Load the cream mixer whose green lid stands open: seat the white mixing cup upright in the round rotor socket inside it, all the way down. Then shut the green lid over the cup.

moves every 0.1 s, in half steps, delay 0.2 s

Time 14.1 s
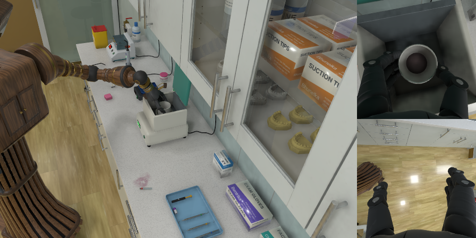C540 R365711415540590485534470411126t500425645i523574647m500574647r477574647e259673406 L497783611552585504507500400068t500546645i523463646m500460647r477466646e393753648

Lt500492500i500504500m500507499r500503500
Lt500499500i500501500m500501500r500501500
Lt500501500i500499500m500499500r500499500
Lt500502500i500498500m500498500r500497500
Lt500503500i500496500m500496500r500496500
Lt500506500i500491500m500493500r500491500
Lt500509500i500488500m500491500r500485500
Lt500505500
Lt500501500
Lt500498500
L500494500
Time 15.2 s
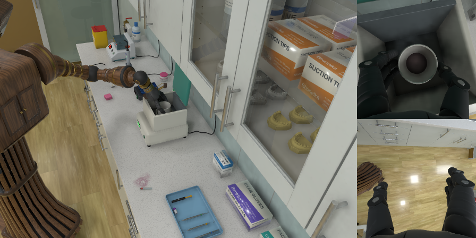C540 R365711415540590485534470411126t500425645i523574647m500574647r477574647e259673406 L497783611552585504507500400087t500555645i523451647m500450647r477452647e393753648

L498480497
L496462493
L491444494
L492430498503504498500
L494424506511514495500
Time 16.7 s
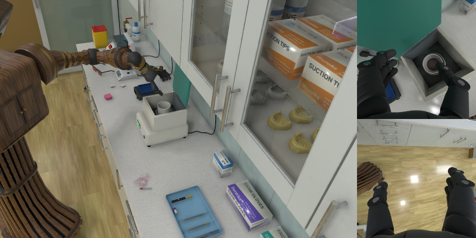C540 R365711415540590485534470411126t500425645i523574647m500574647r477574647e259673406 L497749617564576513473539412086t500553645i523449647m500449647r477449646e395731660

L506462517529520498500
L507462519529520498500
L507462519531518497500
L507462519531518497500
L507464519532516499500
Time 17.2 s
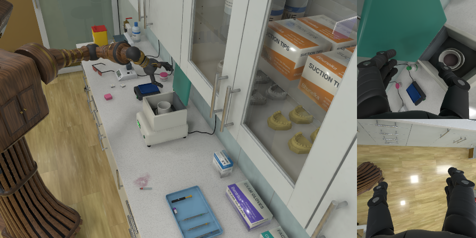C540 R365711415540590485534470411126t500425645i523574647m500574647r477574647e259673406 L499739623570569521458563434086t500553645i523449647m500449647r477449646e395725662

L507464519533516501500
L506466517529514501500
L507470515524512502500
L505476511522508501500
L502486508514506501500
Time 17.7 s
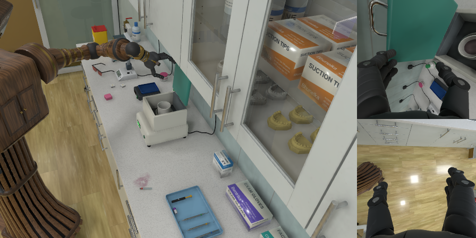C540 R365711415540590485534470411126t500425645i523574647m500574647r477574647e259673406 L501728628574561529449578463086t500553645i523449647m500449647r477449646e396723662

L502490503509504499500
hold
L498498501
hold
hold
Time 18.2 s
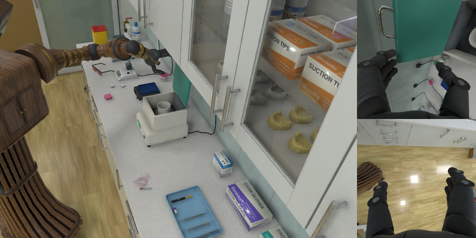C540 R365711415540590485534470411126t500425645i523574647m500574647r477574647e259673406 L502724630575558532447582476086t500553645i523449647m500449647r477449646e397725660

L509500504
L521502508
L533504513
L540504516
L542506515
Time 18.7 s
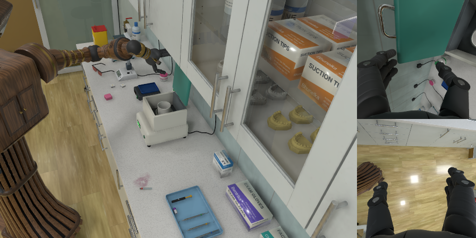C540 R365711415540590485534470411126t500425645i523574647m500574647r477574647e259673406 L504725631575558532447582476086t500553645i523449647m500449647r477449646e399728659

L539510514
L525524510
L507534503500500500500
L482524494499498503500
L460510484497496507500
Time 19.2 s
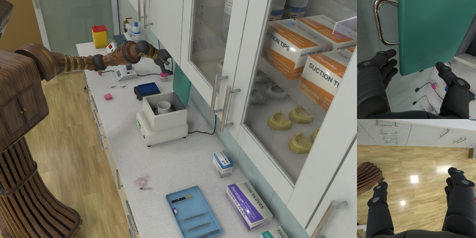C540 R365711415540590485534470411126t500425645i523574647m500574647r477574647e259673406 L515728634575558532447581476086t500553645i523449647m500449647r477449646e405737650

L445506475495494510500r500503501
L436508471495492515500m500502500
L430514470493490516500r500504501
L427522469492490517500m500502500r500505501
L427526469491490520500m500502500r500505500
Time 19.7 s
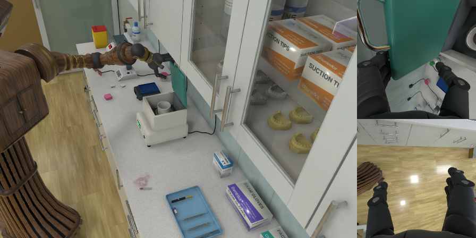C540 R365711415540590485534470411126t500425645i523574647m500574647r477574647e259673406 L503732630569564534443577471087t500552645i523449647m500448647r477446646e401735654

L429532468488490519500r500505500
L433538471490490515500m500501500r500505500
L435544474494492513500m500499500
L441552475495496510500r500504500
L444558478494498509500
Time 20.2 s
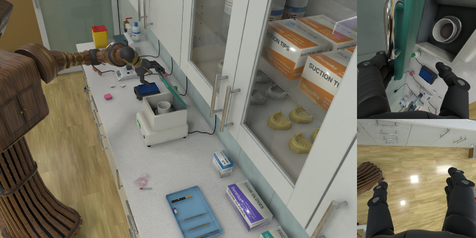C540 R365711415540590485534470411126t500425645i523574647m500574647r477574647e259673406 L484741621555576534435565460085t500553645i523449647m500450647r477449647e398731658

L451562481495498508500
L459562483495498508500
L471560487495498508500
L480554491496498505500
L487544494498498504500
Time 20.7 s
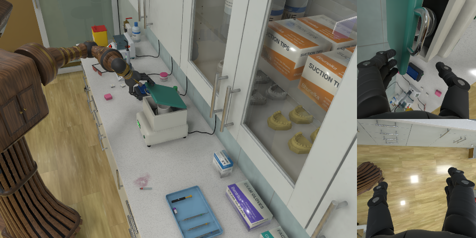C540 R365711415540590485534470411126t500425645i523574647m500574647r477574647e259673406 L469757615548582532432558455086t500553645i523449647m500449647r477450646e391723665

L491534496498500504500r500501501
L492526498
L495520499498498501500
L496514498r500500499
L499510498
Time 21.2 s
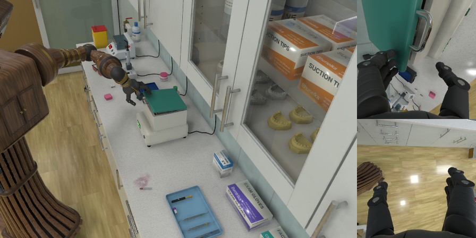C540 R365711415540590485534470411126t500425645i523574647m500574647r477574647e259673406 L465769613545584531430554453086t500553645i523449647m500449647r477451647e389729665

L500508500
L498506501r500499500
L498504501
L499504498499500503500
L500504500
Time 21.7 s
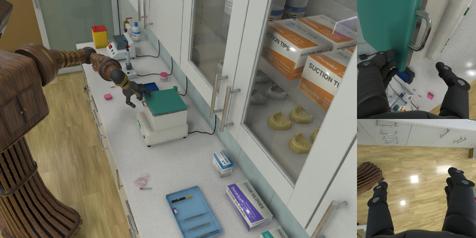C540 R365711415540590485534470411126t500425645i523574647m500574647r477574647e259673406 L465772613545584530431554452086t500553645i523449647m500449647r477450646e388732664

L500504500
L500504500
L498504501
L498504501
L500506500
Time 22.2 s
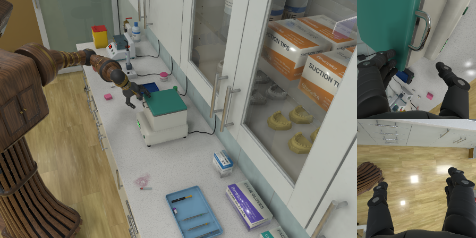C540 R365711415540590485534470411126t500425645i523574647m500574647r477574647e259673406 L465773613544585530430553452087t500553645i523449647m500449647r477449646e387735663

L500506500
L500506500
L500508500i500501500m500501500
L500508500
hold
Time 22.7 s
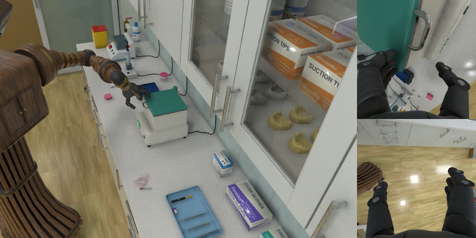C540 R365711415540590485534470411126t500425645i523574647m500574647r477574647e259673406 L464774613544584530430553452087t500553645i523448646m500448646r477448646e387736663

hold
L501494502i500503501m500503501r500502501
L500478500t500505500i500499501m500498501r500497501
L499460498t500513500i500488501m500488501r500488501
L493442497t500521500i500480500m500480500r500480500
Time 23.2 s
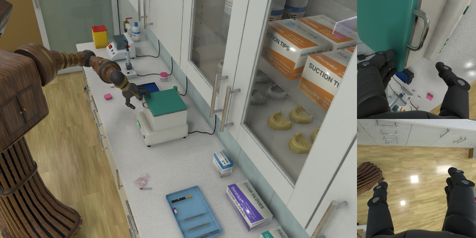C540 R365711415540590485534470411126t500425645i523574647m500574647r477574647e259673406 L464774613544584531430554452087t500553645i523448646m500448646r477448646e387736663

L486428492t500516500i500486500m500486500r500487500
L481424488t500509500i500490499m500490499r500490499
L483430487t500506499i500495499m500495499r500495499
L484444489
L489460493
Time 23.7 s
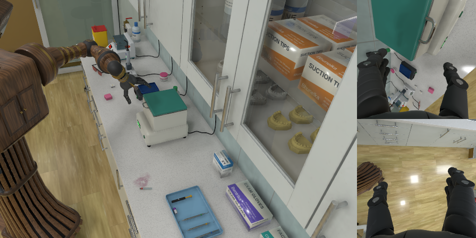C540 R365711415540590485534470411126t500425645i523574647m500574647r477574647e259673406 L462758611544585530430553452125t500572646i523430647m500429647r477430647e391720666

L492474495
L495488499
hold
hold
hold
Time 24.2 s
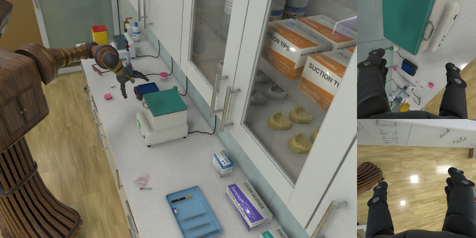C540 R365711415540590485534470411126t500425645i523574647m500574647r477574647e259673406 L459748609544585530430553452126t500576645i523427646m500426646r477426646e394723664

hold
hold
hold
hold
hold
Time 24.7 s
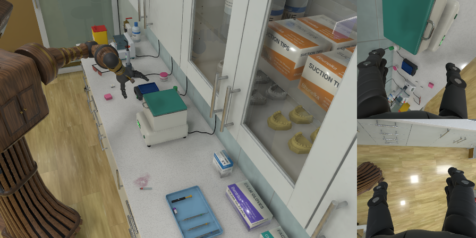C540 R365711415540590485534470411126t500425645i523574647m500574647r477574647e259673406 L459748609544585530430553452126t500576645i523427646m500426646r477426646e394722664

hold
hold
hold
hold
hold
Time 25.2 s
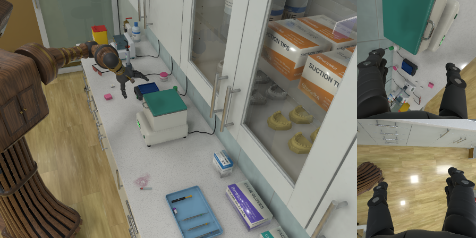C540 R365711415540590485534470411126t500425645i523574647m500574647r477574647e259673406 L459748609544585530430553452126t500576645i523427646m500426646r477426646e394722664

done
